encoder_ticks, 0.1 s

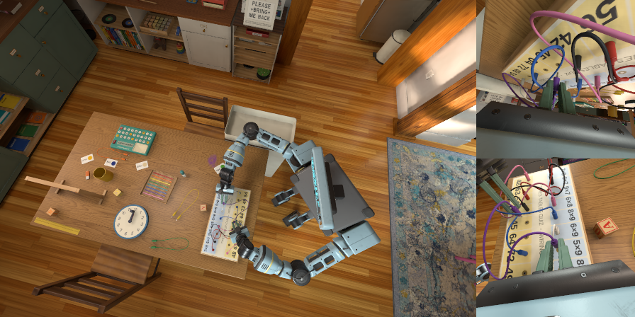R joints 118 64 -97 103 -75 38 -27, 586 -253 105, 41 58 -71, 82 -58 0, 11. L joints 104 10 -72 68 99 -63 134, 583 -101 104, -6 -70 -71, 100 -8 -1, 12. Torso joints 331. Base. Camera 627 -71 1417, -19 -29 -94, -89 46 4
3391,2781,946,3216,1193,2478,1745,11,3233,2158,1226,2826,3173,1333,3576,12,331,0,0,2048

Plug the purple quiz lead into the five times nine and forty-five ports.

3392,2783,946,3219,1193,2479,1746,0,3233,2158,1226,2826,3173,1333,3576,0,331,0,0,2048
